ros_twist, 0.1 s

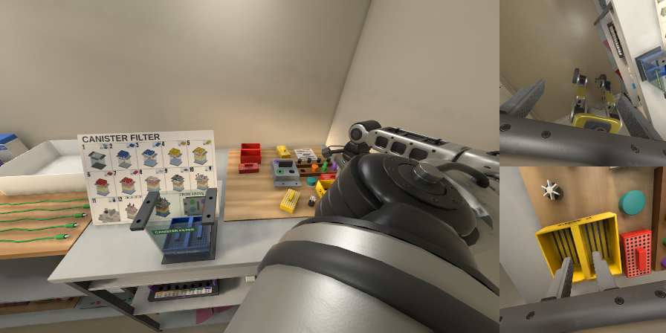R 79 -612 83, -1 0 -100, 65 -76 0, 30. L 361 179 417, 0 0 -100, 0 -100 0, 110. Base. Head -54 38. Camera 91 -70 505, 46 -64 -61, -81 -59 0

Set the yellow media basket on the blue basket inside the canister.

right_twist: {linear: {x: 0.001, y: 0.015, z: -0.070}, angular: {x: 0.00, y: 0.00, z: 0.00}}
right_gripper: {position: 0.030}
left_twist: {linear: {x: 0.000, y: 0.000, z: 0.000}, angular: {x: 0.00, y: 0.00, z: 0.00}}
left_gripper: {position: 0.110}
cmd_vel: {linear: {x: 0.000, y: 0.000}, angular: {z: 0.00}}
head: {pan: 0.00, tilt: 0.00}
